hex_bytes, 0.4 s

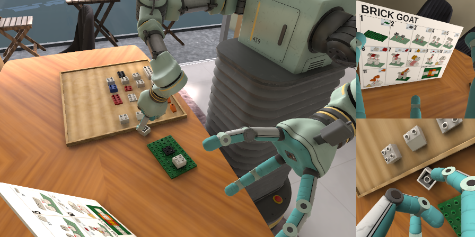R -99 535 623, -38 87 31, 68 49 -54, 47, tips 0 26 97, 29 17 147, -30 17 147. L 100 296 194, -83 39 -41, -54 -76 36, 142, tips 0 82 147, 71 -41 147, -71 -41 147. Base. Camera 1345, 3 65 76, 100 -4 0

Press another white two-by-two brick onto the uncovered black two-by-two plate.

7FE89B8E99E27ED7F2AAA80081081C800800800800800800800800800800800800000800800800800800800800800800800800800
